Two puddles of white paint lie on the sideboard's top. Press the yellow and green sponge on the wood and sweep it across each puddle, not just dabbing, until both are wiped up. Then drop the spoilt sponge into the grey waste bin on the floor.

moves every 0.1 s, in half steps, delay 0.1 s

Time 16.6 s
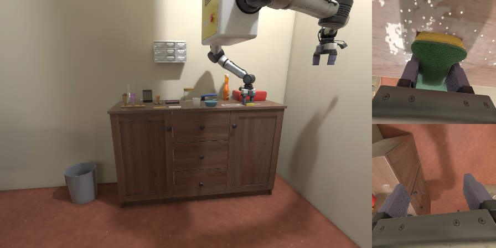C516 R701497544499600500517500402094e658445475 L615566610501600500599499514046e556474646

L446506492
L446508494
L448508492
L448506492
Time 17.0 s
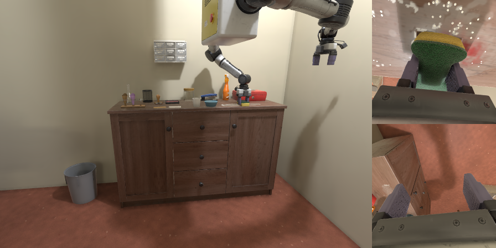C516 R701497544499600500517500402094e658445475 L606566609501600500599499514046e552472647

L446506492
L446508492
L448508494
L448506492
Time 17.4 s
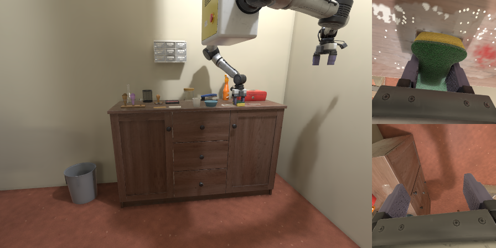C516 R701497544499600500517500402094e658445475 L597566608501600500599499514046e547469648

L448506492
L448506492
L448506492
L448500494
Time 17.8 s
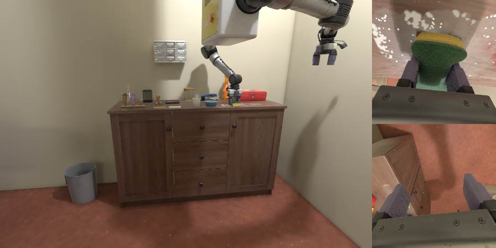C516 R701497544499600500517500402094e658445475 L589566607501600500599499514046e543467649

L448484496
L450470500
L450480504
L454504506
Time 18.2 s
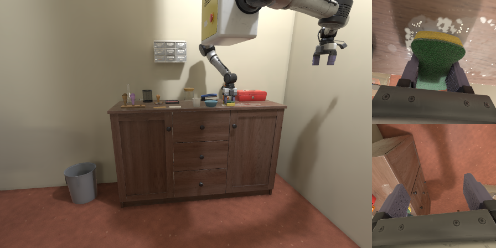C516 R701497544499600500517500402094e658446475 L579563606500600500599500513046e539461651

L468524502
L486528500e504514496
L498520500
hold
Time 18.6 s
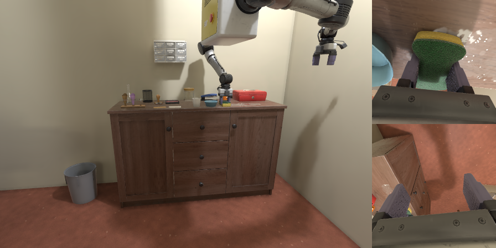C516 R701497544499600500517500402094e658445475 L572566607500600500599500514046e538460651

hold
hold
hold
hold
